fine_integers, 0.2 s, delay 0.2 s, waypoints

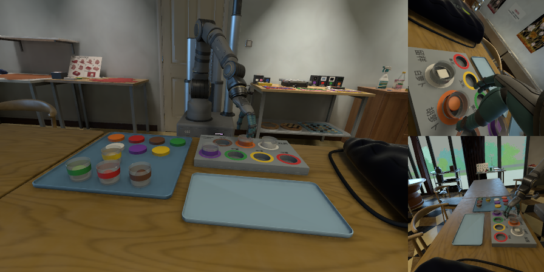R 428 197 81, 1 -2 -100, 92 38 0, 70, tips 13 -2 105, 20 80 105, 5 80 105. Base. Camera 1076 102 299, -93 -6 -36, -9 100 4
42803,19675,8052,17311,25977,-236,6979,1279,-217,10456,2039,8034,10520,544,8011,10524,0,0,0

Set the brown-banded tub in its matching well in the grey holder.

50175,11415,8658,18552,25188,-148,7219,1284,-322,10451,2032,8135,10507,538,8138,10512,4,8,0
